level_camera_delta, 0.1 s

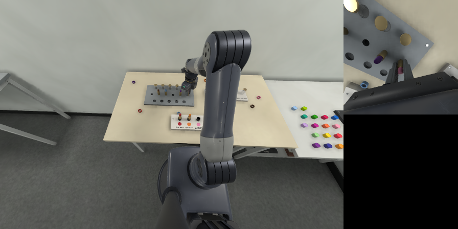R 115 626 537, 0 100 0, 69 0 72, 15. Base. Camera 664, 0 87 50, 100 0 0

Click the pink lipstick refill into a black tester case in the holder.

R500497500500500500486 B500500500
